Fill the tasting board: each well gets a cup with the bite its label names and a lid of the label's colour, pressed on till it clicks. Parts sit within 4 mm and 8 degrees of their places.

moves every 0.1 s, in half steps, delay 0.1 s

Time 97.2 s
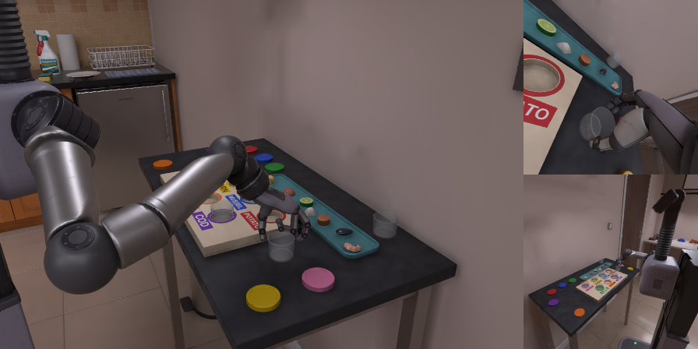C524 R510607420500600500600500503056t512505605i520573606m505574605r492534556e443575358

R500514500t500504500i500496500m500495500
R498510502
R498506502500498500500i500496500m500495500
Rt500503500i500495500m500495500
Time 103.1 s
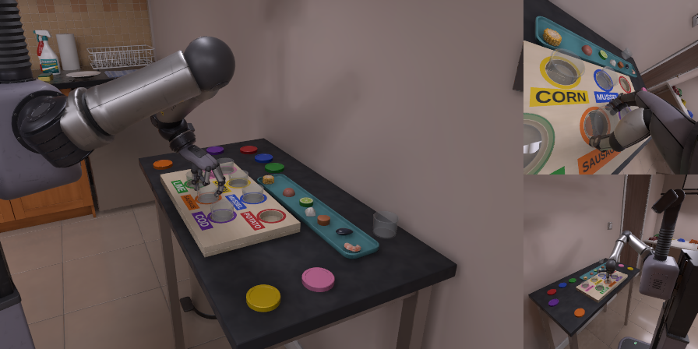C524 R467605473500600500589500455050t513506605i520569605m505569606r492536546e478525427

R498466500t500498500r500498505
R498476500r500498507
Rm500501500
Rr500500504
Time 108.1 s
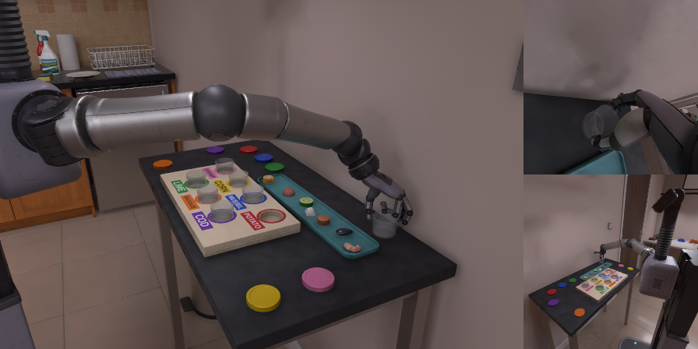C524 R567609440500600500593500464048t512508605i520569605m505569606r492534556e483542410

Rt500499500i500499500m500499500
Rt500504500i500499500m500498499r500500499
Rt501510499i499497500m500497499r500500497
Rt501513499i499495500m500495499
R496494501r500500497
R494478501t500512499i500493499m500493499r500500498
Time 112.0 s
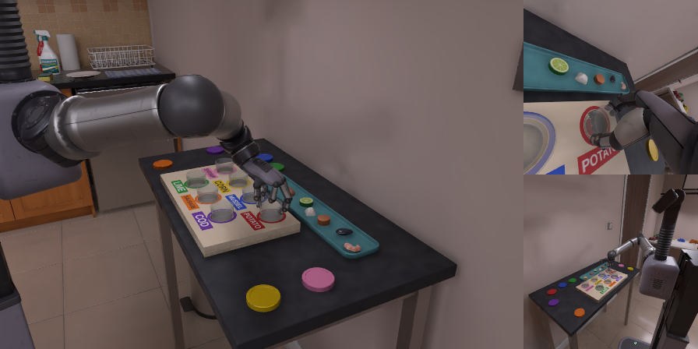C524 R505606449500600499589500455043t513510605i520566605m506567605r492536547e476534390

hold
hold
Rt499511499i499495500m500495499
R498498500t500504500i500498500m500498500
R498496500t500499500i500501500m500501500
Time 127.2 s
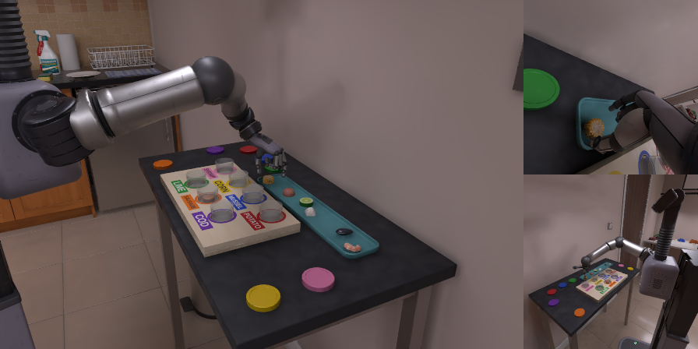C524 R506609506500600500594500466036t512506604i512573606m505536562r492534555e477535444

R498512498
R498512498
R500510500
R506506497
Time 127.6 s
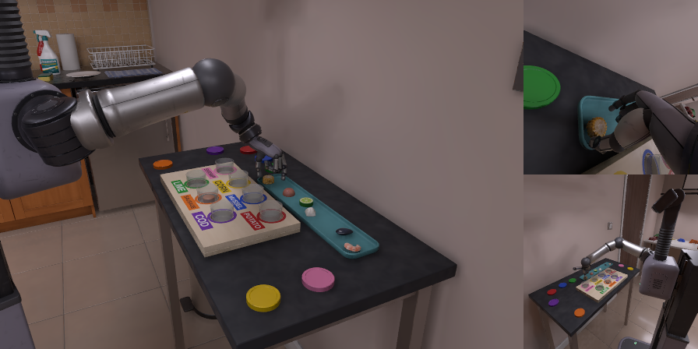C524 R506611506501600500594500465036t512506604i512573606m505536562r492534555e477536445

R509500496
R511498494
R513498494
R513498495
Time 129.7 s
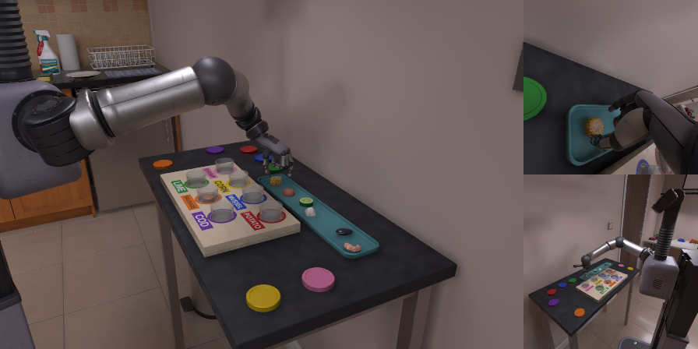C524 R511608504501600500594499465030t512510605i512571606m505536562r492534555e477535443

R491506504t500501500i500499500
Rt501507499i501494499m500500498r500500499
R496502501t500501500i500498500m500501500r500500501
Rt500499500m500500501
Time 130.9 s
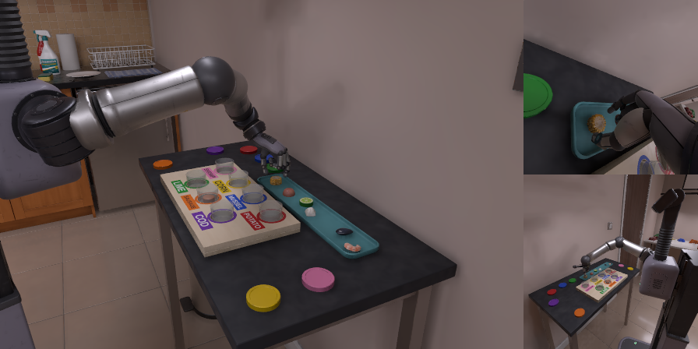C524 R509609505500600500594500465027t512512604i513567606m505537563r492534556e477535444

R500512500
R498514500
R496514501
R496514501
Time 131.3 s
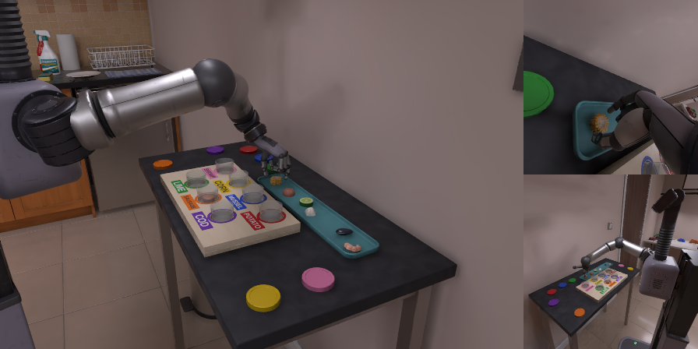C524 R510611505500600500594501465027t512512604i513567606m505537563r492534556e477536444

R498514500
R498512498
hold
hold
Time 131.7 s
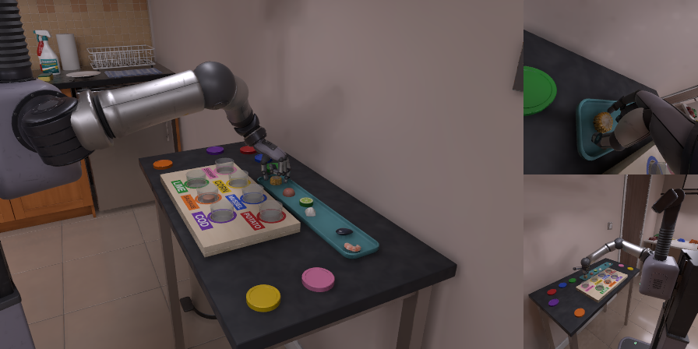C524 R509613505500600500594501465027t512512604i513567606m505537563r492534556e477538445

hold
Rt500505500i500495500
hold
Rt500505500i500494500
Rt500504500i500494500
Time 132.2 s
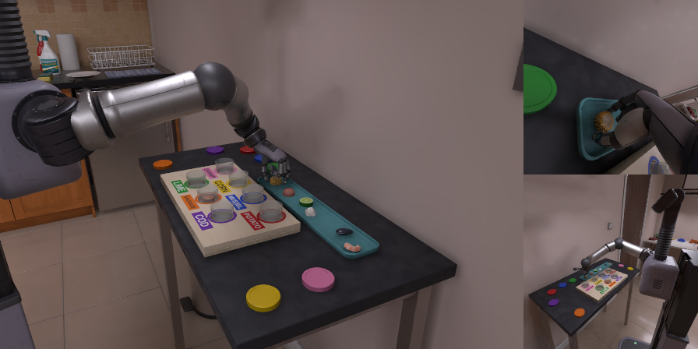C524 R509614505500600500594501465022t512515604i513564606m505537562r492534556e477538445

Rt500504500i500494500
Rt500501500i500497499
Rt501504499i501495498m500500498r500500498
Ri501496499m500500497
Rt500506499i500495499r500500497
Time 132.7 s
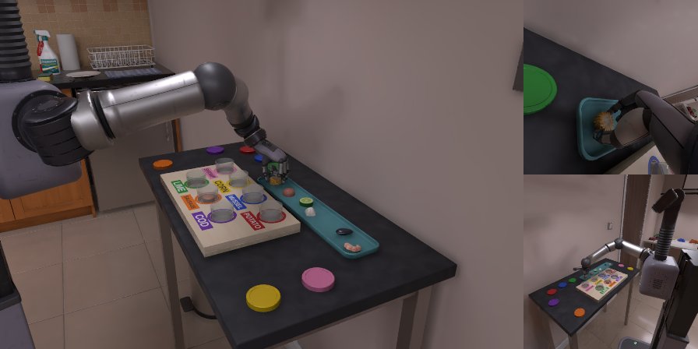C524 R509614505500600500594501465019t512517605i513560605m505537562r492534555e477538445

Rm500500497
hold
Rr500501498
hold
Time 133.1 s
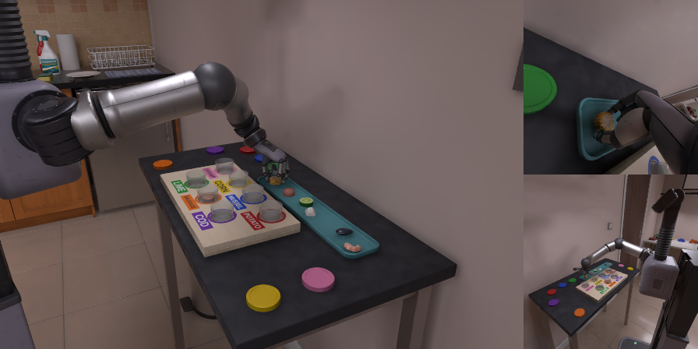C524 R509614505500600500594501465018t512517604i512560605m505537558r492535551e477538445

hold
R498482500
R496464501500498500500
R485436495500494500500
R469416487498488500500
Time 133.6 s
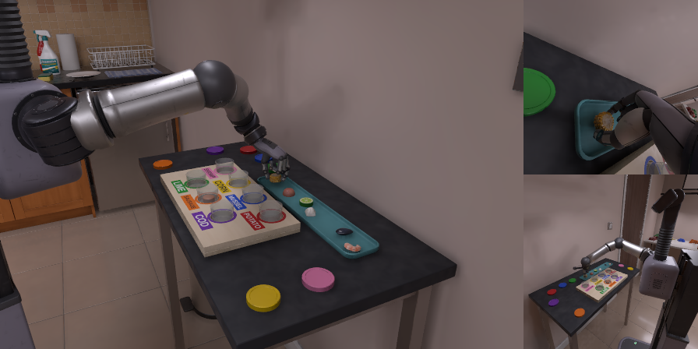C524 R509611505500600500594501465018t512517604i512560605m505537558r492535551e477537445

R443420476498484498500
R418436466500480498500
R401462459500480500500e502462447
R394480455500480500500
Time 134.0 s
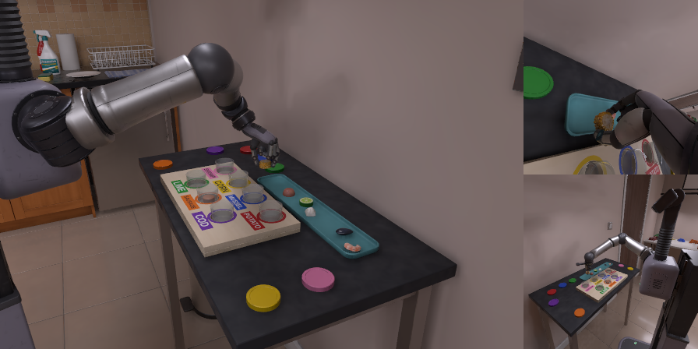C524 R501600501500600500596500474018t512517604i512560605m505537558r492535551e477528438

R405496459498484500500
R423502468500486500500
R450508481
R472512489
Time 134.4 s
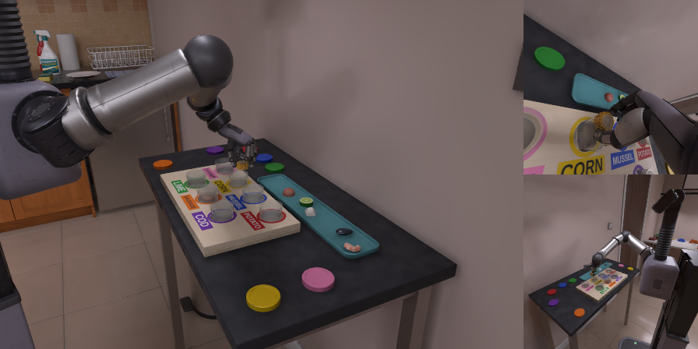C524 R486599495500600500598500483018t512517604i512560605m505537558r492535551e477524432

hold
R496506499
hold
hold
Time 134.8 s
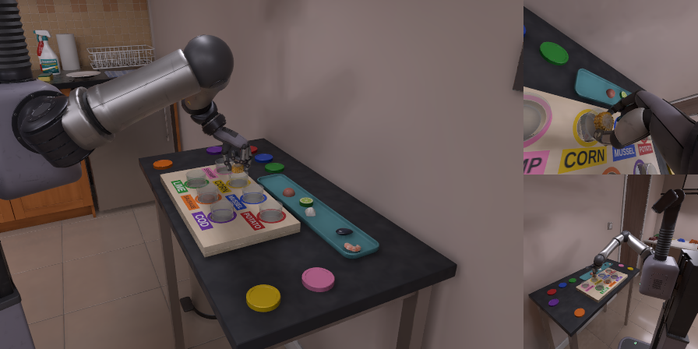C524 R484600494500600500599500484018t512517604i512560605m505537558r492535551e477524431

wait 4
R498502500
hold
hold
hold
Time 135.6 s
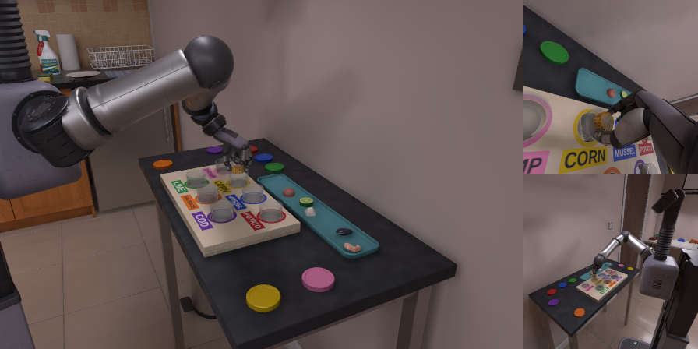C524 R484601494500600500599500484018t512517604i512560605m505537558r492535551e477525432

R496500501
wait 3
Rt500502500i501497500
Rt500499500i500499500
Rt500499500i500502500
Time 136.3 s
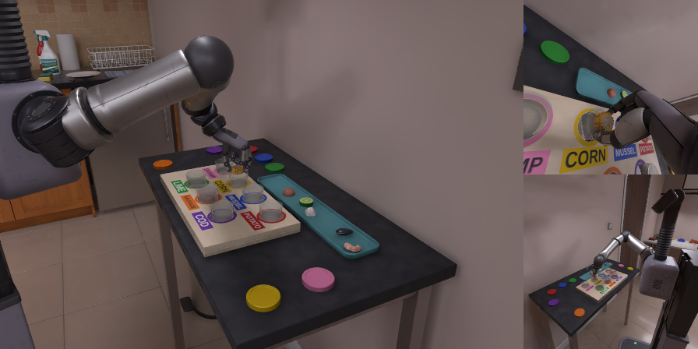C524 R484601494500600500599500484019t512517604i512560605m505537558r492535551e477525432

Rt500498500i500503500
Rt500497500i500504500
Ri500503500
Rm500500502r500499502
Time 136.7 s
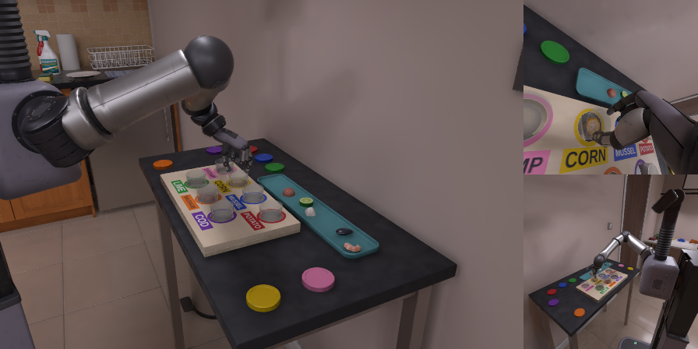C524 R484601494500600500599500484023t512514604i512564605m505537558r492535551e477525432

Ri500501500m500500503r500499503
Ri500501500m500500504r500499504
hold
hold
R522498496500506500500i500501500
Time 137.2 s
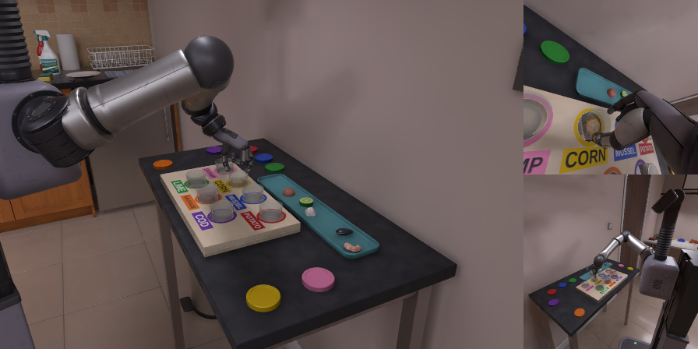C524 R484601494500600500599500484025t512513604i512565605m505537562r492534555e477525432

R547498491500512500500
R587498484500520500500
R614500477498528500500
R635504473500532500500
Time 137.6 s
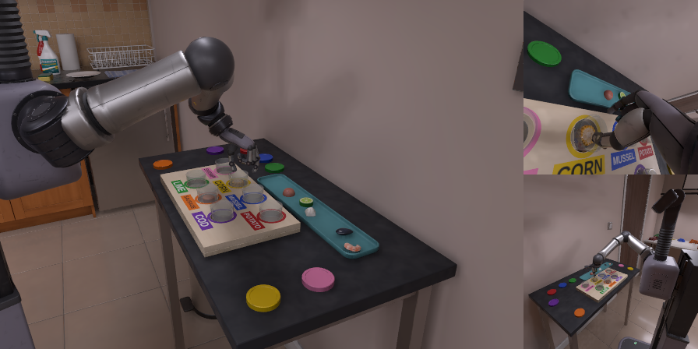C524 R490601493500600500598500479025t512513604i512566605m505537562r492534555e478525430

R637512473500534500500t501499500
R614528477500530498500
R582540483500524498500
R545540492500516498500
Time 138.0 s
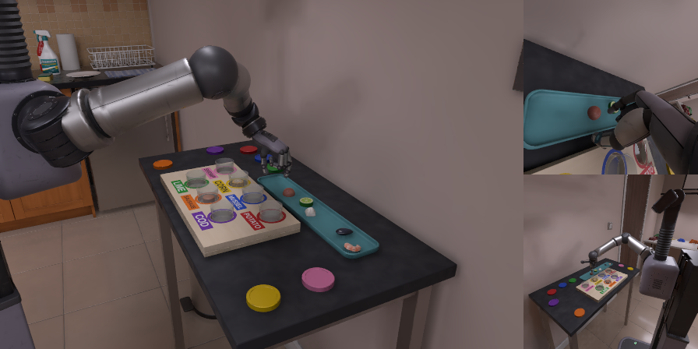C524 R511603489499600500592501462026t513513604i512566605m505537562r492534555e480529429

R522532496
hold
hold
hold
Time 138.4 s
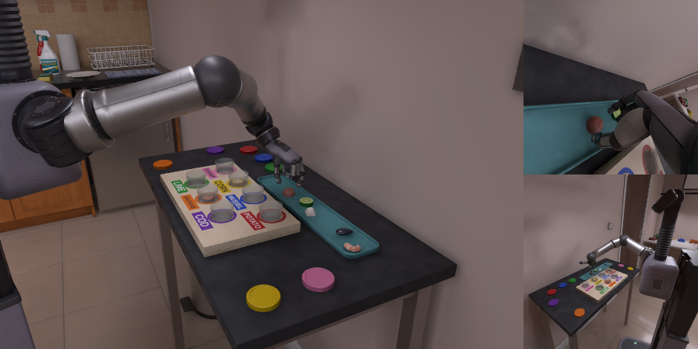C524 R518609488500600499589500455026t513512604i512566605m505537562r492534555e480533431

hold
hold
R496498501
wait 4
R496502501
R496506499
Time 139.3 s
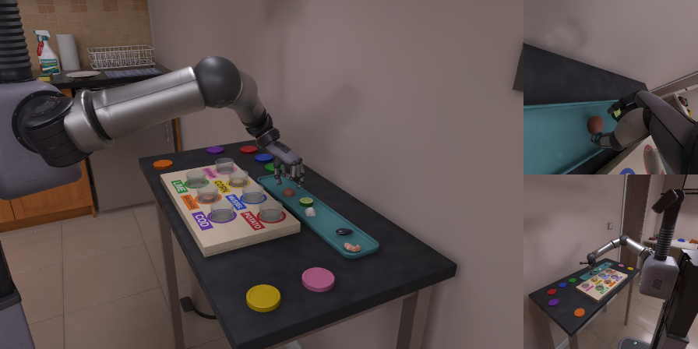C524 R518609488500600500589500455026t513512604i512566605m505537562r492534555e480533431

R496510499
R498512498
R498512500
R498514500
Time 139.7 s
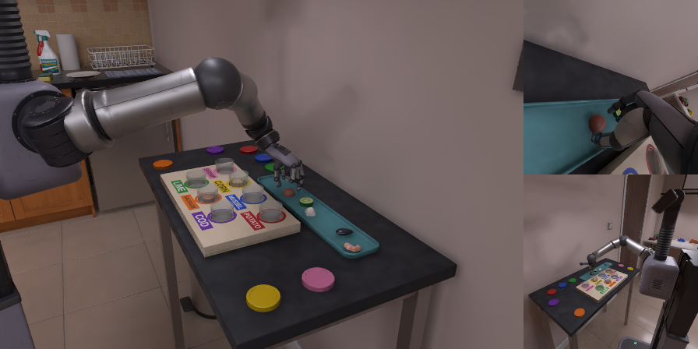C524 R517611488500600500589500455026t513512604i512566605m505537562r492534555e480534432

R496514501
R496514501
R496512501
R498508500
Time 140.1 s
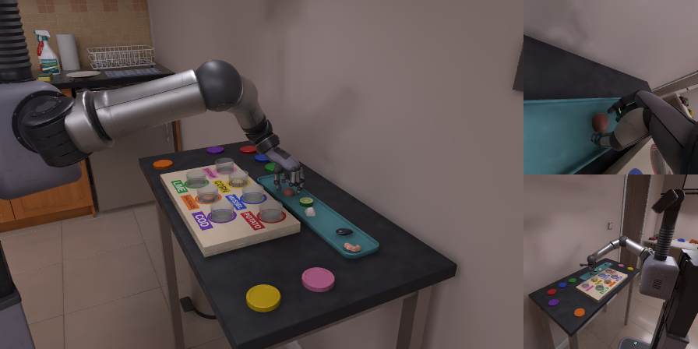C524 R517613488500600500589500455026t513512604i512566605m505537562r492534555e481535432

R498504500
hold
Rt500504500i501496500
Rt500505500i501495500
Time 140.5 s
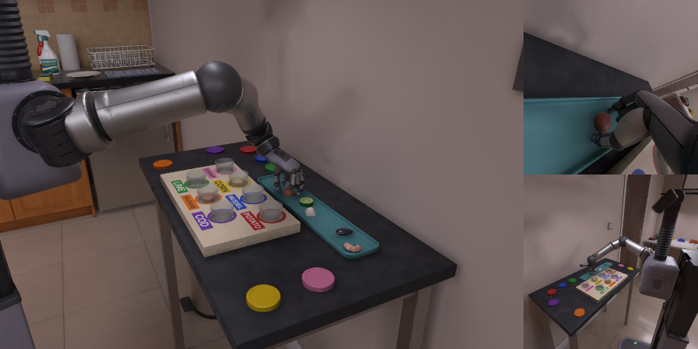C524 R517614488500600500589500455026t513512604i512566605m505537562r492534555e481536433

Rt500505500i500495500
Rt500504500i500495500
Rt500504500i500495500
Rt500504500i500495500
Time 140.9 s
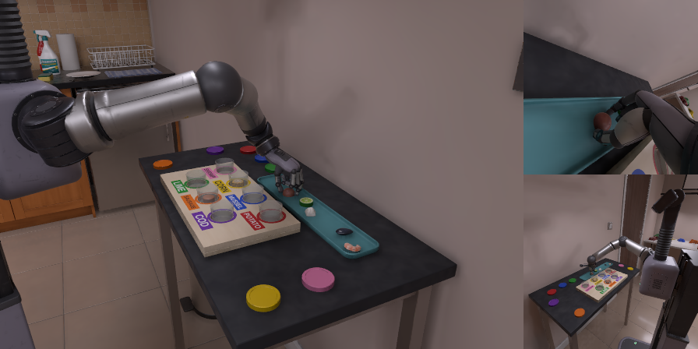C524 R517614488500600500589500455018t513518605i513561605m505537562r492534555e481536433

Rt499500500i500499500
Rt500504499i500495499m500500499r500500499
Rm500500498r500500498
Rt500505499m500500497
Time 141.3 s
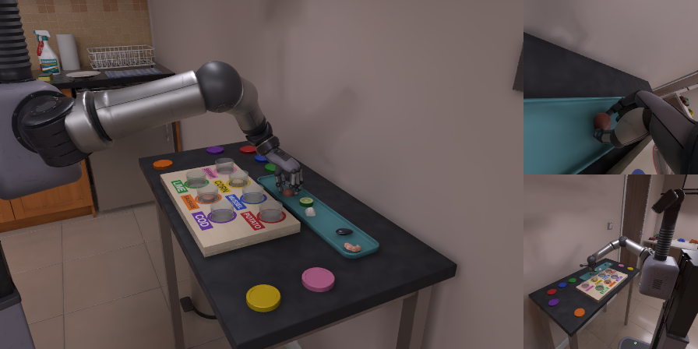C524 R517614488500600500589500455016t513519604i513559605m505537562r492534555e481536433

Rm500500497r500500498
Ri501495499r500500498
Rm500500498r500501498
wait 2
R498482500
R495464497
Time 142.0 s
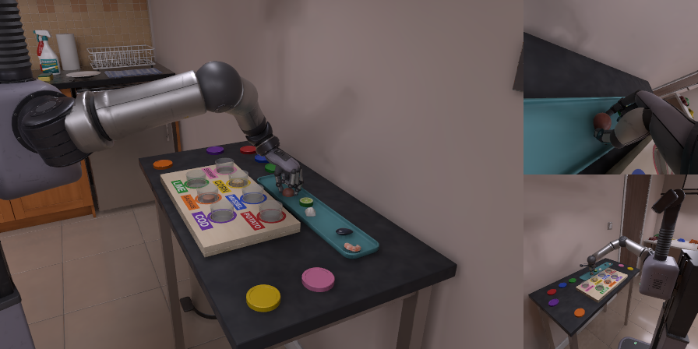C524 R517614488500600500589500455016t513519604i513559605m505537557r492535551e481536433

R492436481e501472461
R484418460
R477422431
R468438406
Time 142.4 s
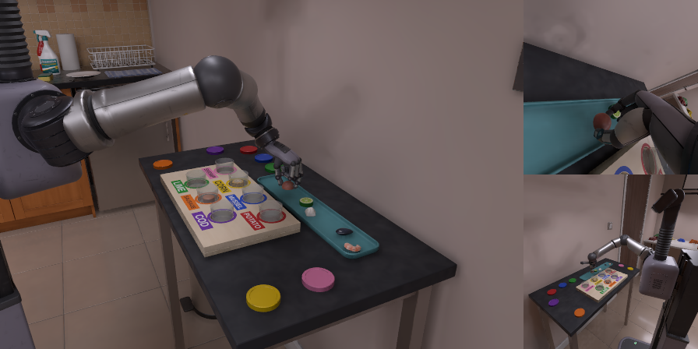C524 R517608486500600500589500455016t513519604i513559605m505537557r492535551e481532428

R464464391
R460480383
R459492379
R460496381
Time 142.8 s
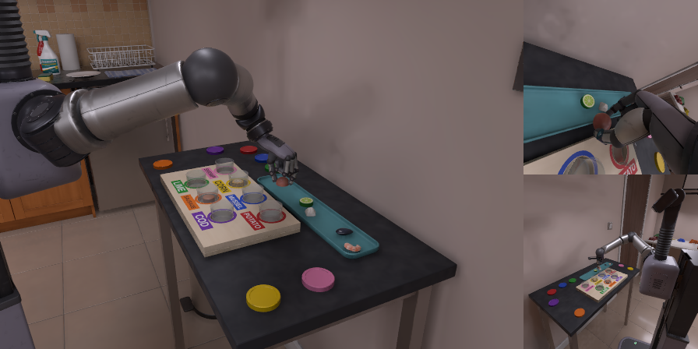C524 R512599469500600500589500455016t513519604i513559605m505537557r492535551e480528410

R465502397500500500500
R471506420
R481510451
R489512476
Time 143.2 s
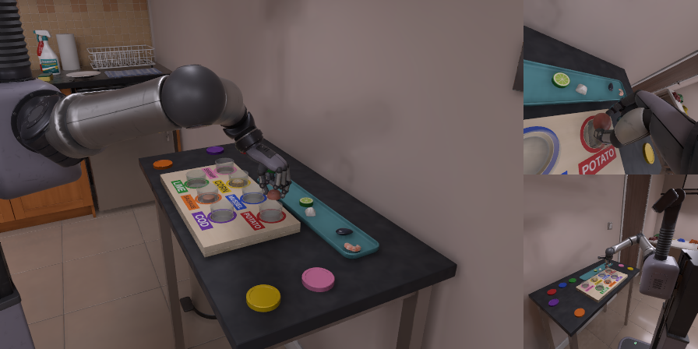C524 R507599452500600500590500455016t513519604i513559605m505537557r492535551e476532391

hold
hold
hold
hold
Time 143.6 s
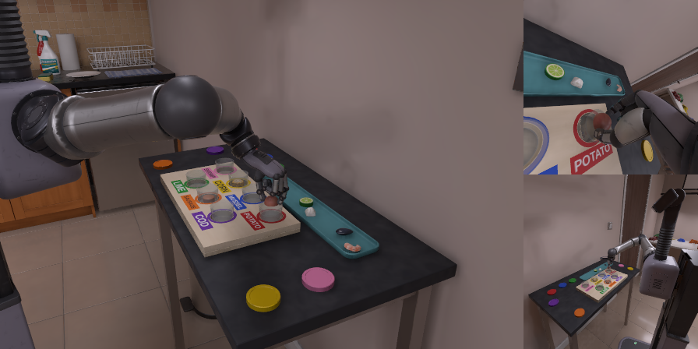C524 R506601449500600500590500456016t513519604i513559605m505537557r492535551e475534388

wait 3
R498500502t501505499
R498502502
hold
R498502500
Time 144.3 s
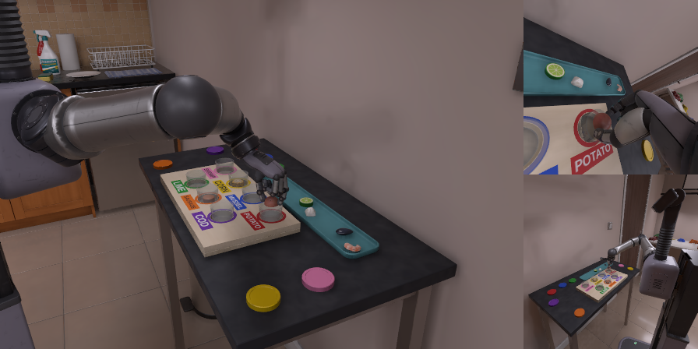C524 R506601449500600500590500455016t513519604i513559605m505537557r492535551e475534388

hold
hold
hold
Rt500503500i500497500
Rt500501500i500499500
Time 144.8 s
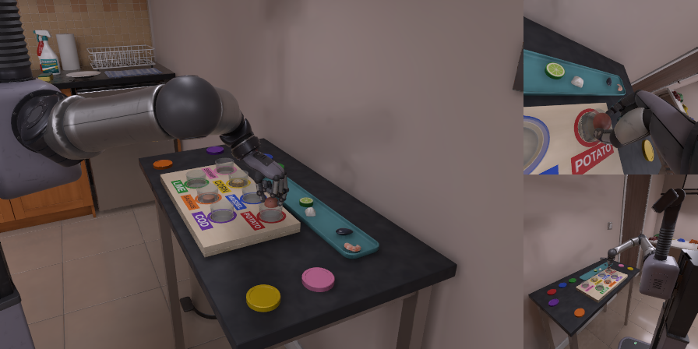C524 R506601449500600500590500455016t513519604i513559605m505537557r492535551e475534388

Rt500499500i500501500
Rt500498500i500502500
Rt500497500i500503500
Rt500497500i500504500m500500501r500500501
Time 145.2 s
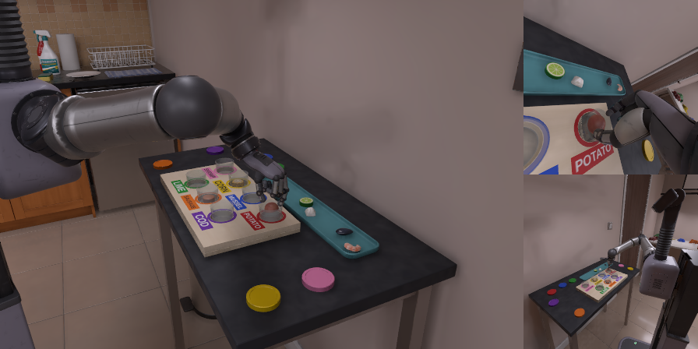C524 R506601449500600500590500455018t513518604i513560606m505537557r492535551e475534388

Rm500500503r500499503
Rm500500504r500499503
Rr500499503
Rm500500502
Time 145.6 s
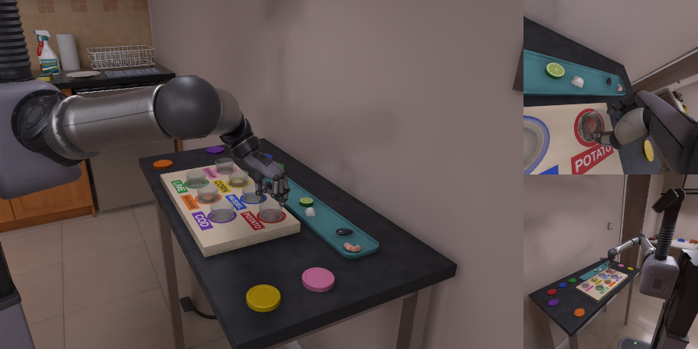C524 R506601449500600500590500455022t513515604i513564606m505537560r492534554e475534388

Rr500500501
Rm500500501
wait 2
R522496529500508500500t500496500i500503500e513488538
R547496556500518500500e524474583
R571496585500526500500e530472619
